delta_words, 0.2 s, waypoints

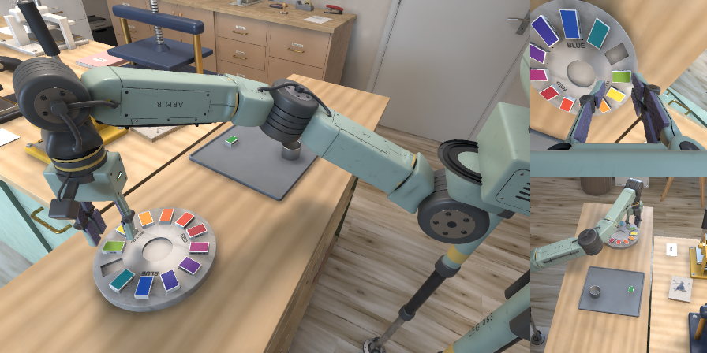R -240 403 319, 0 100 0, -100 0 -5, 44. Base. Camera 466, 4 64 76, 100 -5 0

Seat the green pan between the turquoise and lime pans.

R right 18 up 5 away 39 ccw 5 B500500500
